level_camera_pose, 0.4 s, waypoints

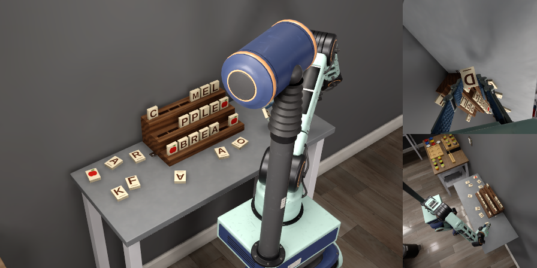R 267 1147 1584, -65 72 22, 32 53 -79, 39. Base. Camera 1245, 0 62 78, 100 0 0
R567787646435572522532553421039 B500500500

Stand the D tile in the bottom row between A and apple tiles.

R545785639426553542472532410030
